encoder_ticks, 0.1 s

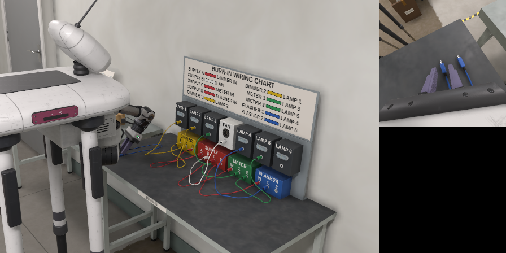R joints -71 102 119 72 -100 -102 -161, 589 431 31, -57 14 -81, 23 97 0, 28. Torso joints 595. Camera -460 -1277 922, 62 70 -35, 76 -65 4
1239,3213,3400,2864,909,892,218,28,595

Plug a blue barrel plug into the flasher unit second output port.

1238,3204,3402,2864,916,899,216,28,595
